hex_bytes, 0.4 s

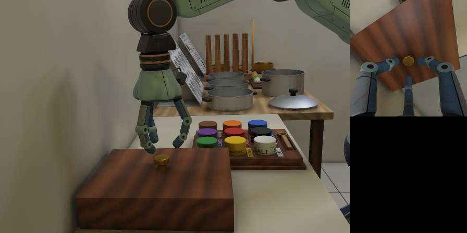R -43 239 670, 0 100 -1, 46 0 -89, 48, tips 0 -32 147, 28 16 147, -28 16 147. Base. Camera 367, -2 27 96, 100 6 0

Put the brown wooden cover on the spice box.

7EF7F992C800800800AEB8008278007D97E68008217ED800800800800
